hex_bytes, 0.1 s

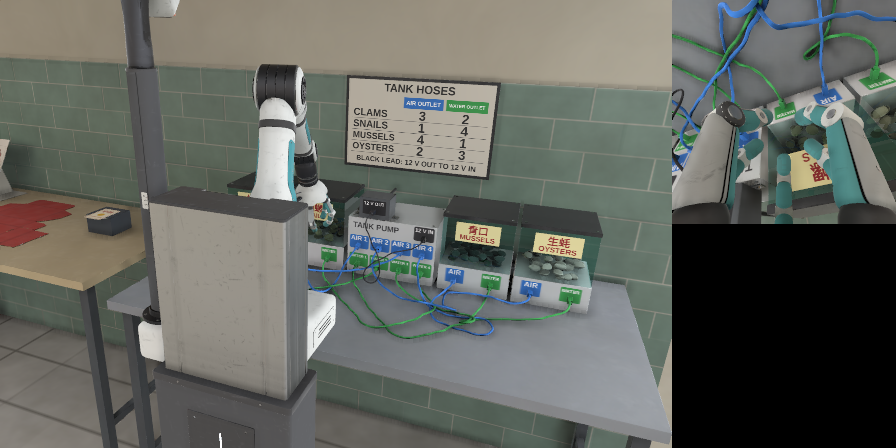R -52 551 1556, 13 94 32, 6 -33 94, 51, tips 0 -34 147, 32 -11 146, 20 27 147, -20 27 147, -33 -10 146. Base. Camera 751, 1 34 94, 100 -2 0

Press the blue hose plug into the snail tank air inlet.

87482E8B4800800800ACD800800800800800800800800800800800800800800800800800800
